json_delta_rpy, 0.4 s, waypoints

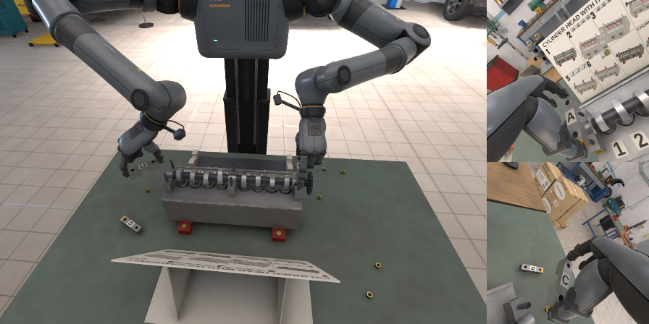R 455 -248 230, -14 -13 -98, 55 -84 3, 53, tips 17 0 124, 28 93 126, 6 45 64, -14 43 56. L 419 197 223, 0 0 -100, -99 -11 0, 53, tips 17 0 124, 28 -94 125, 6 -45 63, -14 -42 56. Base. Camera 912 87 704, -72 -8 -69, -9 100 -2

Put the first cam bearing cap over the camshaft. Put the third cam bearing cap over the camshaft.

{"right": {"position": {"x": -26.2, "y": 35.5, "z": 3.8}, "rotation": {"roll": -0.3, "pitch": 0.4, "yaw": 41.0}, "grip": 0.39, "thumb": {"thumb_x": 3.0, "thumb_y": 26.0, "thumb_z": 0.0}, "index": {"index_x": -3.0, "index_y": -26.7, "index_z": -1.0}, "middle": {"middle_x": 0.0, "middle_y": -0.5, "middle_z": 0.4}, "ring": {"ring_x": 0.1, "ring_y": -0.2, "ring_z": 0.3}}, "left": {"position": {"x": -0.2, "y": -0.4, "z": 0.5}, "grip": 0.39, "thumb": {"thumb_x": 3.0, "thumb_y": -23.3, "thumb_z": 0.0}, "index": {"index_x": -2.0, "index_y": 23.3, "index_z": 0.0}, "middle": {"middle_x": 0.0, "middle_y": 0.5, "middle_z": 0.3}, "ring": {"ring_x": 0.2, "ring_y": 0.8, "ring_z": 0.7}}}
